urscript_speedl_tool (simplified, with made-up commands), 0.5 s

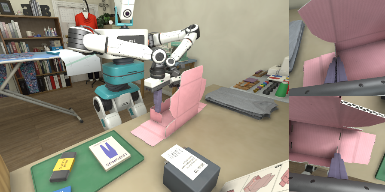R 64 355 652, 4 100 5, -68 6 -73, 0. L 256 386 789, 41 75 -51, -78 0 -63, 2. Base. Camera 1213, 0 40 92, 100 0 0

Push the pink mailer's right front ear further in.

right: speedl(in_tool([0.030, 0.042, -0.047, 0.17, 0.09, 0.06]), a=5)
right: rq_move(255)
left: speedl(in_tool([0.000, 0.001, 0.014, 0.00, 0.17, 0.01]), a=5)
left: rq_move(254)
set_base([0.000, 0.000, 0.000])
